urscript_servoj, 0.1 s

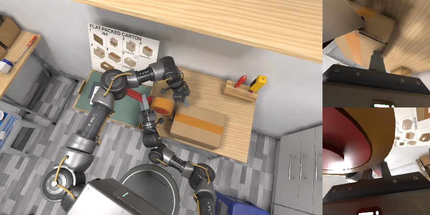R joints 45 -10 -95 84 52 -19 -36, 501 262 239, 68 67 29, -11 48 -87, 22. L joints 88 16 -97 60 -63 30 66, 624 69 130, -12 -55 -83, 94 21 -27, 0. Torso joints 757. Base. Camera 256 17 1046, 29 16 -94, 51 -86 1
servoj([0.7893, -0.1752, -1.6662, 1.4643, 0.9052, -0.3389, -0.6354]) # right
rq_move(204) # right
servoj([1.5286, 0.2808, -1.6850, 1.0405, -1.0953, 0.5266, 1.1602]) # left
rq_move(255) # left
set_torso([0.757])
set_base([0.000, 0.000, 0.0000])

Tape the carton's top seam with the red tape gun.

servoj([0.8025, -0.1625, -1.6678, 1.4733, 0.8894, -0.3600, -0.6487]) # right
rq_move(255) # right
servoj([1.5194, 0.2677, -1.6991, 1.0194, -1.0937, 0.5256, 1.1531]) # left
rq_move(254) # left
set_base([0.000, 0.000, -0.0003])
